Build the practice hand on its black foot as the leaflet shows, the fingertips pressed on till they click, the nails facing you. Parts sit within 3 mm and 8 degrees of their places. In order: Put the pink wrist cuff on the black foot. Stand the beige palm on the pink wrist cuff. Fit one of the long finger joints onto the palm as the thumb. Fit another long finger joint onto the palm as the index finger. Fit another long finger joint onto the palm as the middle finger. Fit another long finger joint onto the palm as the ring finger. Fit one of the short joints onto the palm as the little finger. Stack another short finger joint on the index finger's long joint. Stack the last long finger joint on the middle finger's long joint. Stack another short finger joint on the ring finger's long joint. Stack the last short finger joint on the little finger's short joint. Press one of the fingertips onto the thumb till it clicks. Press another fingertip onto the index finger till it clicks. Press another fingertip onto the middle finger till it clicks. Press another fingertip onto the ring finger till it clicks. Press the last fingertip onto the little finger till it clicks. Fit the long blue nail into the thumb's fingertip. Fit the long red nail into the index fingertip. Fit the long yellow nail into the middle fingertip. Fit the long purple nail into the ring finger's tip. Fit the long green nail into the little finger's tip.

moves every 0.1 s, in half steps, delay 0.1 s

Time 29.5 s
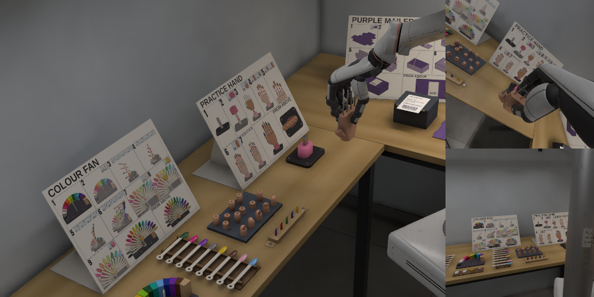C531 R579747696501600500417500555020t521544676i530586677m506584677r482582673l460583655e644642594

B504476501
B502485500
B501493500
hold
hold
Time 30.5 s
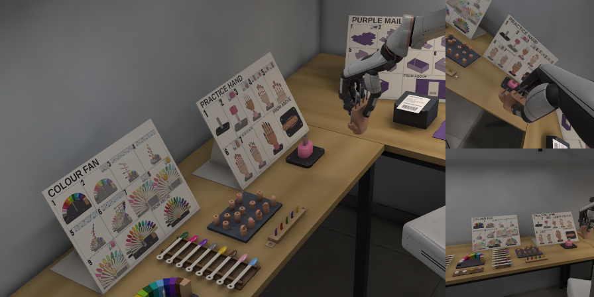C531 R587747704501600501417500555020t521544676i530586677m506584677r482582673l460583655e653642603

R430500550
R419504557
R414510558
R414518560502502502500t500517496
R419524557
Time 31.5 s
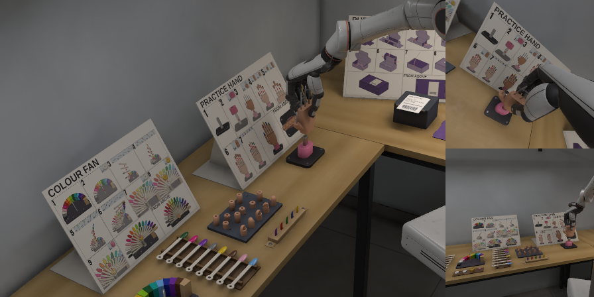C531 R550760729502600499417502556020t522544677i530586677m506584677r482582673l460583655e630653636

R502502498
hold
hold
hold
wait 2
R500504498498492498500
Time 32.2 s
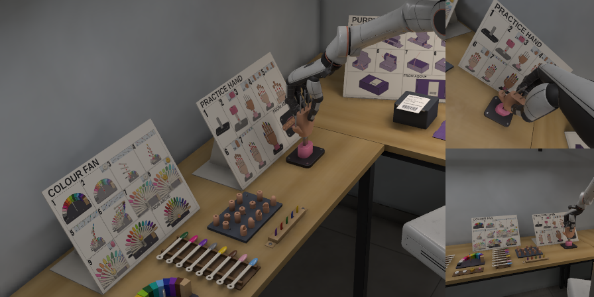C531 R550762730501600500417501556020t522544677i530586677m506584677r482582673l460583655e630653637

R496512497499484496500
R498514500
R500510500500496498500
R502512498
R502516498
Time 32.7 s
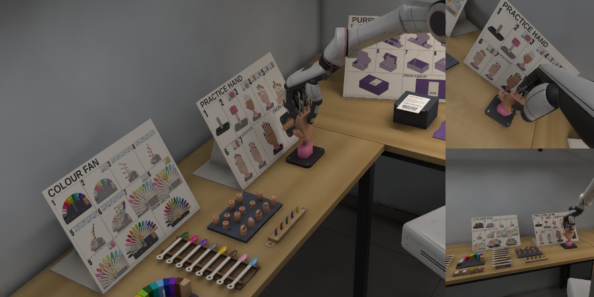C531 R550765730504600500413503549020t522544677i530586677m506584677r482582673l460583655e629655639

R502522500
R502524500
R502520498
R502512498
R502504498
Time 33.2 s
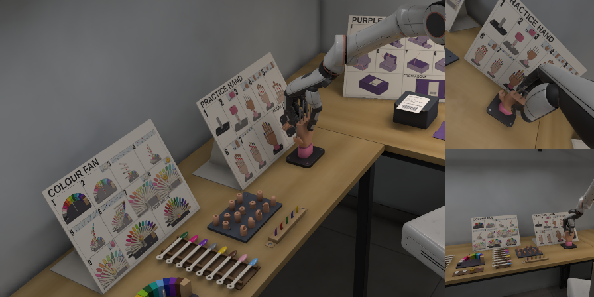C531 R550772730504600500413504549020t522544677i530586677m506584677r482582673l460583655e627657642

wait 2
Rt500509498i500496499m500498499r500498499
Rt500500501i500499500m500499500r500499500
Rt500499500i500501500m500501500r500501500l500501500
Rt500499500i500502500m500502500r500502500l500502500
Rt500499499i500503500m500503500r500503500l500503500
R502496498t500498499i500503500m500503500r500504500l500504500
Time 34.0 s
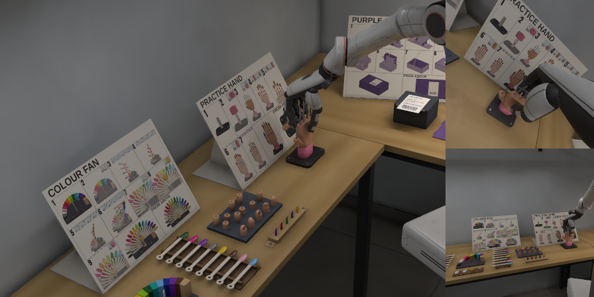C531 R550772729504600500413503549025t522541677i530588678m506586677r482583673l460585655e627657642

R502480500t500492499i500509500m500510500r500511500l500511500
R502462500t500488500i500514500m500515500r500516500l499518500
R502440500t500485500i500517500m500517500r500521500l499521500
R502426498t500490500m500513500r500513500l501516500
R502416498r500509500
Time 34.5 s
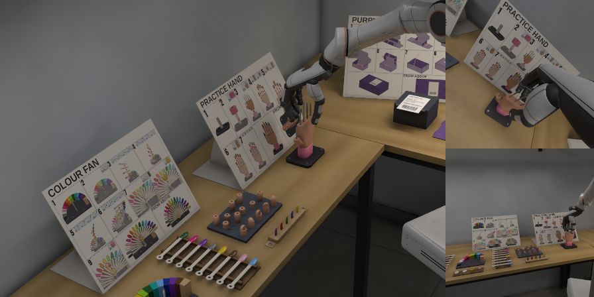C531 R550763730504600500413503549055t522528676i530605678m506603677r482604673l459607655e629655639

R500418498
R500434500
R502454500
R502474498
hold
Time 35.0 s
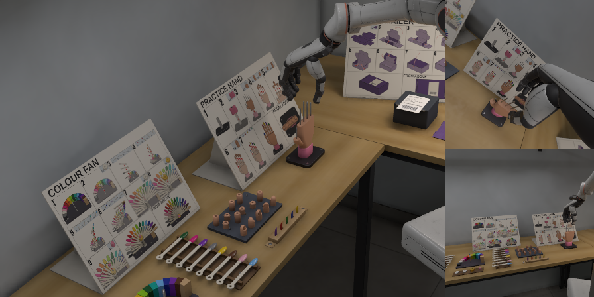C531 R550746730504600500413503549062t522524676i530608678m506608677r482609673l461612655e632652634

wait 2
Rm500500501
Rt500496501i499506502m500494498r500499499
Rt499484503i496520503m501472482r501480491l501492499
Rt500470501i494527501m502461459r502454465l506464488
Rt500468498i493532496m503463440r503451438l509444458
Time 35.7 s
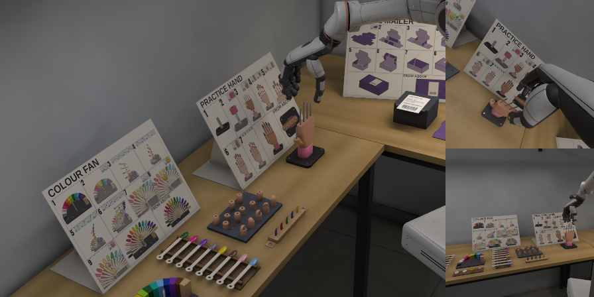C531 R550746730504600500413503549067t521519678i529616680m506598673r482604671l461610655e632652634

Rt501476496m503482449r502471435l507455437
Ri497512497m501494471r500493459l502482448
Rt500495499m500499489r501501484l501499475
Rr501501495l501500495
Rl501500497
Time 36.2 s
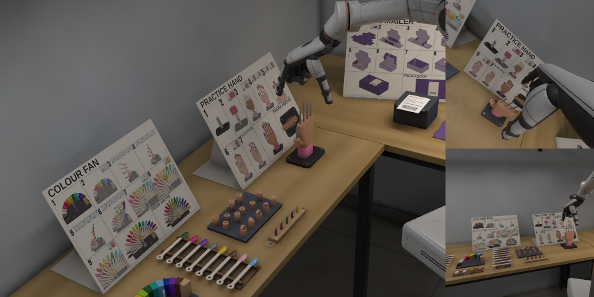C531 R550746730504600500413503549100t522484675i522649676m509562607r485557596l469555590e632652634

Rl501500497
hold
Rl500500498
Rl500501498
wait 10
R503480496t500503501i500491502
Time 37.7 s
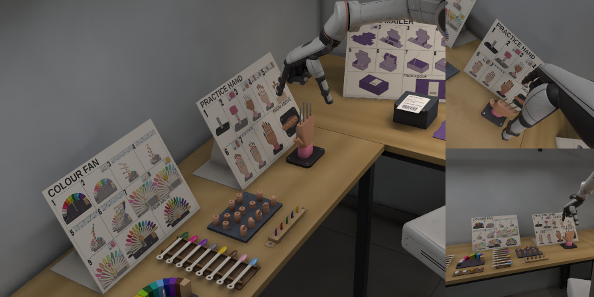C531 R550746730504600500413503549100t521484675i521649676m509561606r486557594l470555585e632652634

R502462488t500508502i500485502
R497452463500502500500t500511501i500483501
R494456434t500512501i500488500
R491462412500502500500t500510500i500489500
R493472402t500510500i500488500
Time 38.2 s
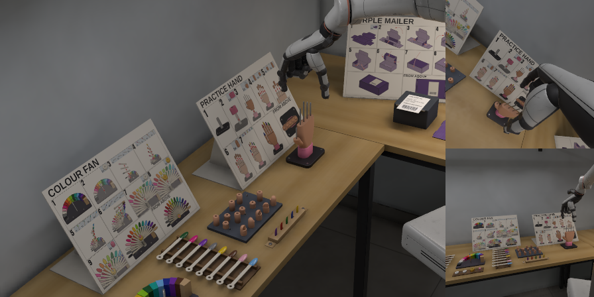C531 R549736720503600500414503550076t522497677i521629678m509561606r486557594l470555585e635648627

R491478400500502500500t500510500i500488500
R491482400498502502500t500510500i500496500
R491486398t500510500i500496500
R491488398498502500500t500509500
R491488398t500499500i500496500l500500499
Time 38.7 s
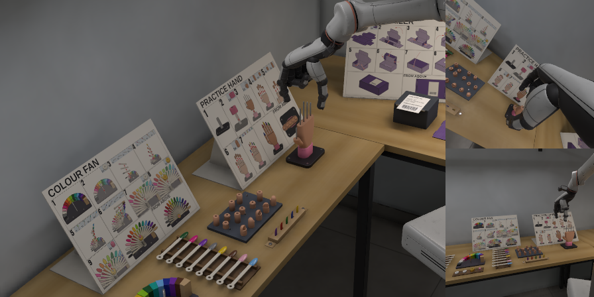C531 R545732692502600500415502552055t522513677i522616678m509561606r486557594l470555585e645643609

R491490400498502500500t500505500i500490500m500500497r499500497l500500497
R491492398t500502500i499500500m500501500r499500500l501500500
R491494398498502502500i500502500m500500501l500500501
R491494400t500502500r500500502
R491496398
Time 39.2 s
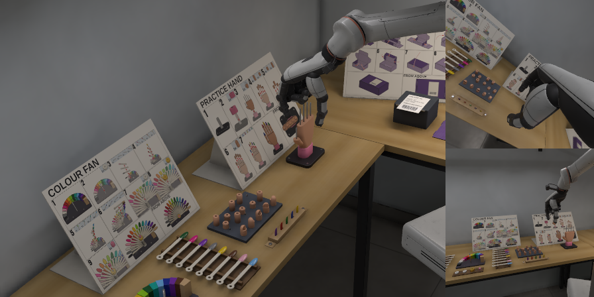C531 R542729661501600501416500554050t522517677i521614678m509562606r486557594l469555585e659642597

R491496398498502500500l501500500
R491496398
R490496403
R491500412496500499500
R494500430
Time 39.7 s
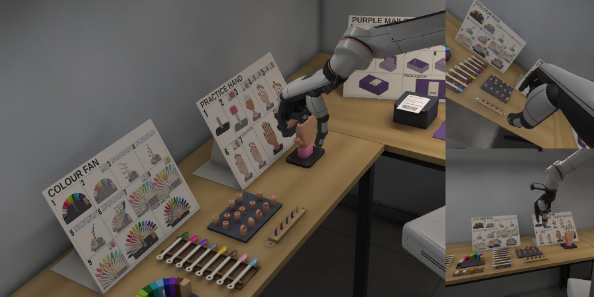C531 R539729637501600501417500556048t522518677i521614678m509562606r486557594l470555585e667643596

R497500451
R498498475498500500500
R499498492
hold
hold
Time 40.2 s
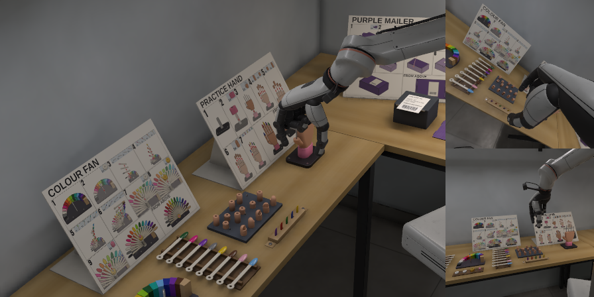C531 R538729628501600501417500556048t522518677i521614678m509562606r486557594l470555585e668643598

hold
hold
R502500502
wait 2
R504498503
hold
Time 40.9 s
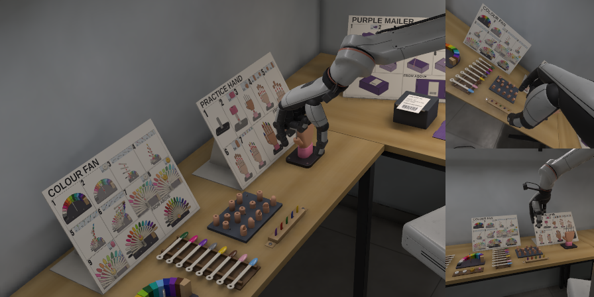C531 R538729628501600500417501556048t522518677i521614678m509562606r486557594l470555585e668643598

hold
R502502500
R502512500e500512500
R502524500e500526500
R502536500e500536500
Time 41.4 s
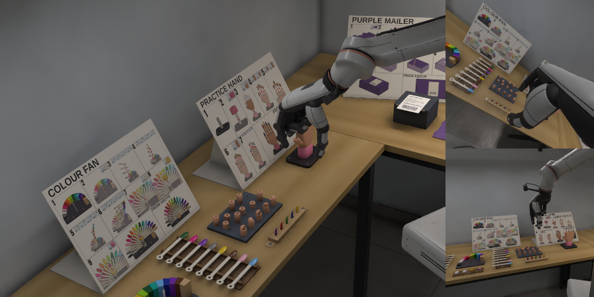C531 R539732628501600500417501556048t522518677i521614678m509562606r486557594l470555585e668645598

R502544500e498540500
R502548500e498542500
R502544502e500542500
R502540502e500542500
R502540500e500542500
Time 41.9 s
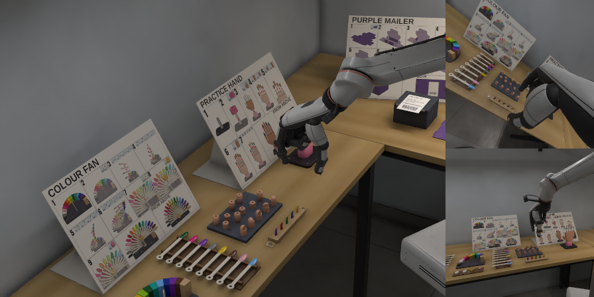C531 R539744628501600500417501556048t522518677i521614678m509562606r486557594l470555585e668657598

R502540500e500542500
R502540500e500540500
R502540500e500540500
R502540500e500542500
R502538500e500542500
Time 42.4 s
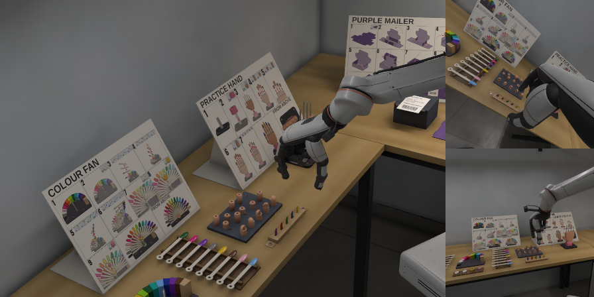C531 R539755628501600500417501556048t522518677i521614678m509562606r486557594l470555585e668666598

R502538502e500542500
R502538502e500542500
R502536500e502542500
R502528500e504542499
R502516500e502528500
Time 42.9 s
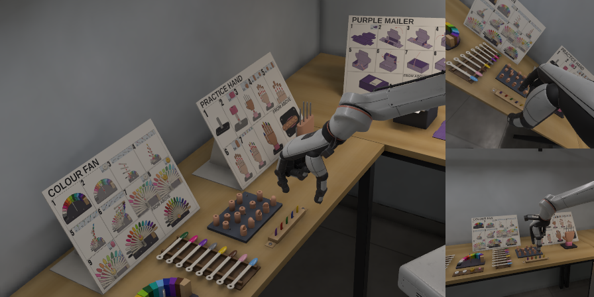C531 R539766628501600500417501556048t522518677i521614678m509562606r486557594l470555585e668677598

hold
hold
hold
hold
hold
R489500517500506498500t500505500i500495500
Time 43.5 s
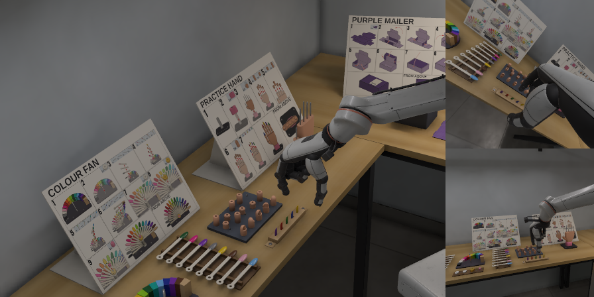C531 R539767628501600500417501556048t522518677i521614678m509562606r486557594l470555585e668681597

R477502535505512495500t500511500i500489500
R466506550508518489500t500512500i500488500
R459508559510522485500t500511500i500488500
R454510564513526482500t500504500i500494500
R454512564515528482500t500504500i500495500
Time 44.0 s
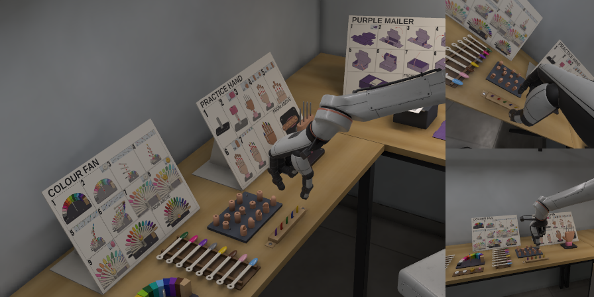C531 R532768638509600504425504566030t522530677i522602678m509561606r486557594l470555585e654680600

R455514560517528482500t500501499
R457516558517528482500t500506499i500494499m500500498r500500498l500500498
R459520557515528482500t500502499i500498499m500501500r500500499l500500499
R459524559515528482500t500505499i500496499m500500499r500500499
R459530559517528482500t500500501i500502500m500500501r500500501l500500501
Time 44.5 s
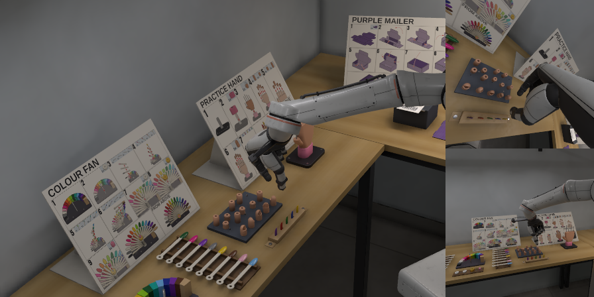C531 R521772655528595511446506584021t522536676i522595678m509562604r486557593l470555584e624685605

R459538557517526482500i499502501
R464550549515524484500
R472558538512522486500t500499500l501500500
R485550522510514489500
R497534508505506495500
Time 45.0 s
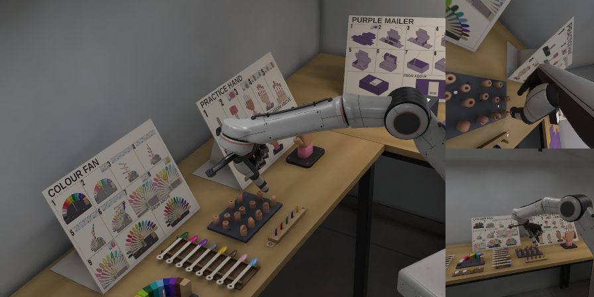C531 R511783669546588513470502595022t522536677i521598678m509561605r486557594l469555585e596702611

R502514500
hold
hold
hold
hold
hold
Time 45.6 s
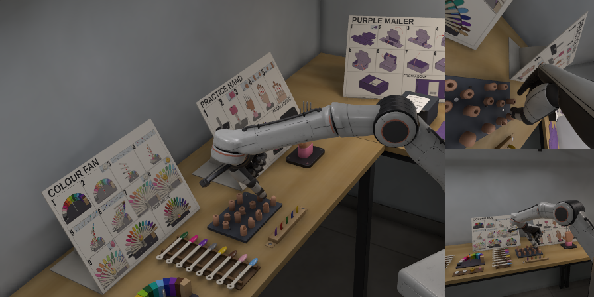C531 R511788670549586513472501596023t521535677i521598678m509561605r486557594l470555584e592706612

hold
R502496498
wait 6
R502506500t500506500i500493500
R504514501
R504518499t500506500i500493500
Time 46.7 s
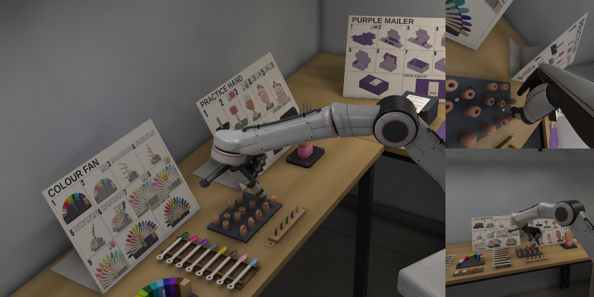C531 R511789670549586513472501596019t522538677i521595679m509561605r486557594l470555584e592706612

R502514498502500500500t500505500i501493500
R502510498t500505500i501493500
R502506500t500505500i501493500
Rt500505500i501493500
Rt500505500i501493500
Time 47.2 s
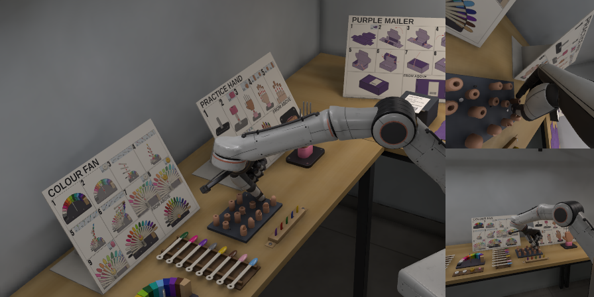C531 R511792670549586514472500596006t522546677i523584679m509561605r486557594l470555584e591707612

Rt500502499i500496499
Rt500506498i500493497m500500498r500500498l500500499
Rt500510497i501490496m500499495r500500496l501500496
Rt501511497r500500496
R502496498t501512497i502490497m500500495r500500496l501501496
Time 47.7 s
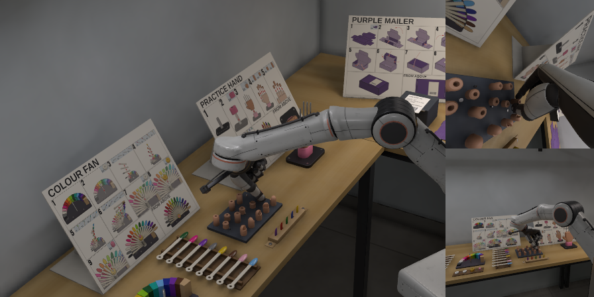C531 R511792670549586514472500596003t521547677i523581678m509561602r486557591l470556582e591707612

R502484498m500500495r500500496l501501496
R504470501500498500500i502489497r500501496
R509450507500492500500m500500496r500501496l500501497
R514434516500486500500m500500496r500501496l500501497
R524424530500480500500
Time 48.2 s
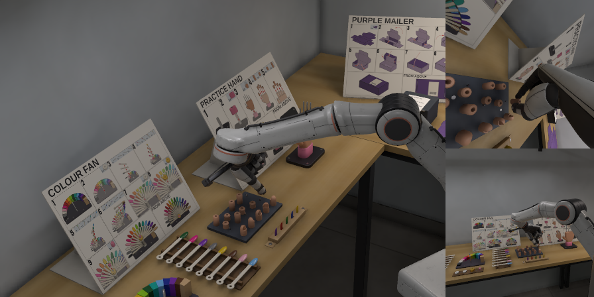C531 R512785672548586516468500595003t522548677i523582679m509561596r486557585l470557577e593704611

R534424544500476500500m500500496r500501496l500501497
R542428557500472502500
R547436564500470502500m500501497r499502498l500501498
R551444566500470502500
R552450571500470502500m500502498r499502499l500501499
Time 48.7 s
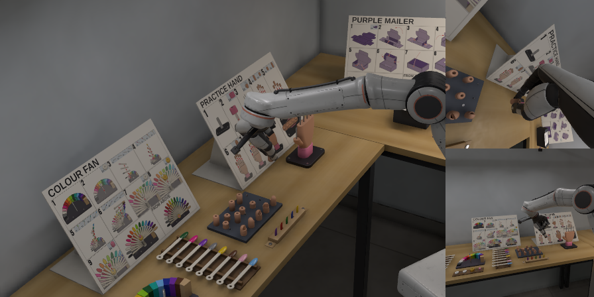C531 R523765688542586528443501582003t522548677i523581679m509562590r486559581l469559573e615690613

R554456573500470502500
R555460575500470502500
R555466575500472502500
R557474577502474502500
R552488573502478502500
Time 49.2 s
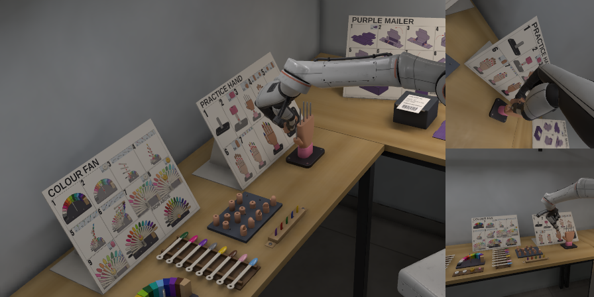C531 R535756707534587537424501565004t522548677i523581679m509564589r486560580l469560572e629684614

R543500561500482502500
R527514534500490502500
R512522514502496502500
R504516501502498500500
hold
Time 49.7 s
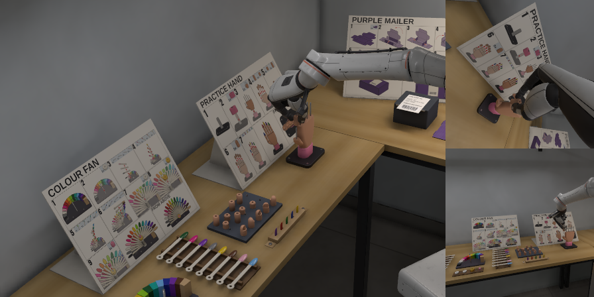C531 R542759718528587541417501556004t522548677i523581679m509564589r486560580l469559572e634683615

R502498498
hold
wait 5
R502502498502500502500
R503508496503500505500t502511497r500501499
R503512496
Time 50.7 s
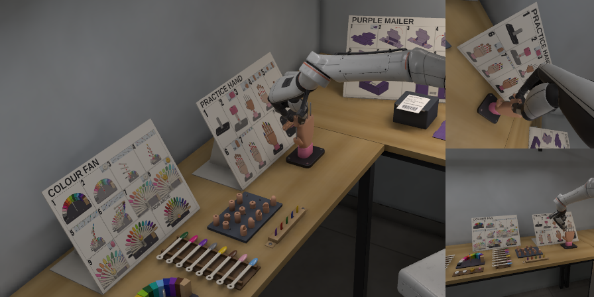C531 R542759718528587542417500556004t522548677i523581679m509564589r486560580l469559572e635683615

R502516498
R502524500
R502530500
R502530500
R502530498
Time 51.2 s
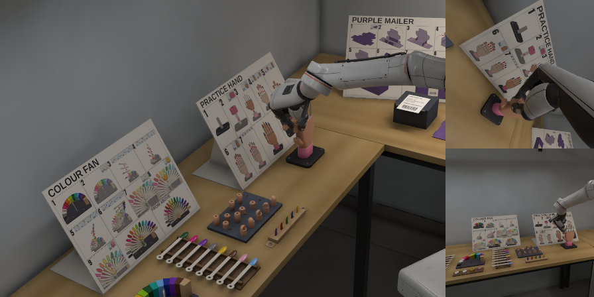C531 R542765718527586543417498556004t522548677i523581679m509564589r486561579l469560572e634683615

R502522498
R502512498
R504506499
hold
hold
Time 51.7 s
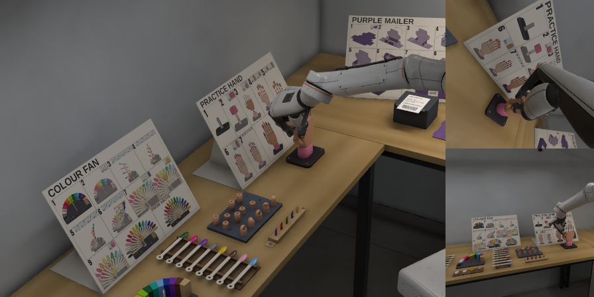C531 R542771718527586543417498556004t522548677i523582679m509564589r486561579l469560572e633683616

hold
R502498500t501505499i501494498
Rt500499500i500499500
R502498500i500501500
Rt500499500i500502500
Rt500498500i500502500
R502494498t500497500i499503500
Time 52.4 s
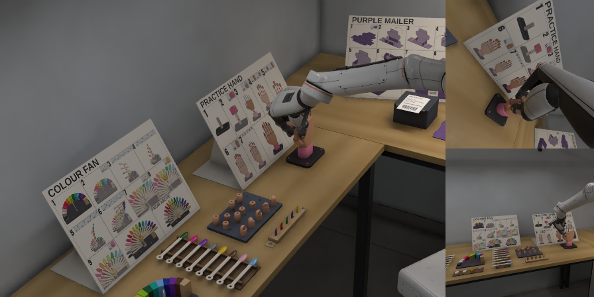C531 R542771718527586543417498556007t522546677i523583679m509564589r486561579l469560572e633683616

R501480496t500492499i499510499m500498504r500500504l501498504
R495464491498498502500t500489500i499514499m500496506r500498505l500498504
R478466470496492501500t500492500i499511499m499499510r500497510l501497508
R457476449491488503500t499497500m500500506l500499505
R443490435490484502500m500500504r500500505l501500505
